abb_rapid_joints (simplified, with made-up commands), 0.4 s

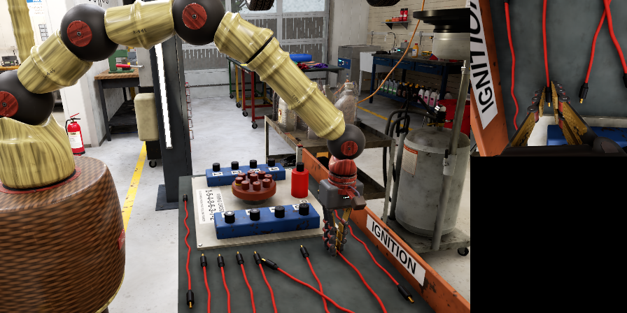R joints 5 53 20 63 4 44 -110, 752 -52 22, -1 5 -100, -98 -19 0, 14. Torso joints 336. Base. Camera 479 -814 548, 3 94 -34, 100 -5 -4
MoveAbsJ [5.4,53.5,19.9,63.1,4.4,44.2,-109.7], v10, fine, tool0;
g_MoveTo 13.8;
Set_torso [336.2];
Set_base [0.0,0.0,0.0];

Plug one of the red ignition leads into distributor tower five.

MoveAbsJ [4.4,49.7,20.0,65.4,1.6,44.3,-107.2], v80, fine, tool0;
g_MoveTo 0.3;
Set_base [-0.1,0.1,0.0];
